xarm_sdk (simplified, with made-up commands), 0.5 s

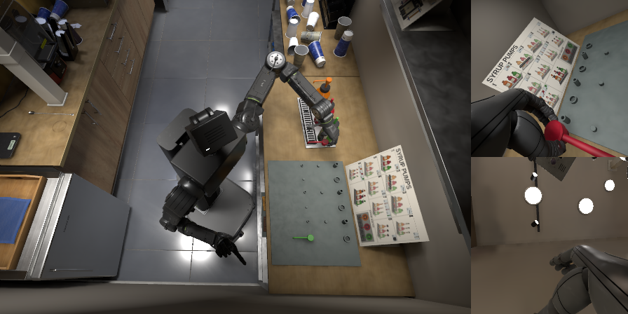R 352 -244 372, 80 -18 57, -57 3 82, 81, tips 13 -10 103, 18 89 104, 3 90 105, -11 90 102, -24 88 86. L 396 440 205, -3 0 -100, -100 5 3, 24, tips 13 -19 105, 21 -56 105, 6 -56 106, -9 -36 47, -18 -35 42. Base. Camera 381 -273 1275, -25 33 -91, 81 58 -1
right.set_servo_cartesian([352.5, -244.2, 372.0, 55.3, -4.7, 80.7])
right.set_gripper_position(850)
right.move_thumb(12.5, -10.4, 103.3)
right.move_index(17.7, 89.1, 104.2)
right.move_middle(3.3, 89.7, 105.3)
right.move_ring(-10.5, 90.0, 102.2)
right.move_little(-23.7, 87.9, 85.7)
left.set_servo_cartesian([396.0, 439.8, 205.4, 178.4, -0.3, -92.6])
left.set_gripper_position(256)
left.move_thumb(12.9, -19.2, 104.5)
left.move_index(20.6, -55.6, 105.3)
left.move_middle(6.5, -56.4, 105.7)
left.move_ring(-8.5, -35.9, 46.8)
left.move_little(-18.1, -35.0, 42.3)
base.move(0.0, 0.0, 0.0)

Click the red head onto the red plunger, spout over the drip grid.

right.set_servo_cartesian([352.3, -244.0, 371.9, 55.4, -4.7, 80.7])
right.move_thumb(12.5, -10.3, 103.3)
right.move_index(17.8, 89.0, 104.3)
right.move_middle(3.3, 89.6, 105.3)
right.move_ring(-10.6, 89.9, 102.2)
right.move_little(-23.7, 87.8, 85.8)
left.set_servo_cartesian([353.3, 561.2, 254.4, 177.3, 0.4, -91.3])
left.set_gripper_position(98)
left.move_thumb(16.6, -49.8, 93.4)
left.move_index(18.0, -40.6, 100.1)
left.move_middle(5.1, -41.2, 99.4)
left.move_ring(-9.0, -35.4, 47.3)
left.move_little(-17.7, -35.0, 42.3)
base.move(0.0, 0.1, 0.0)
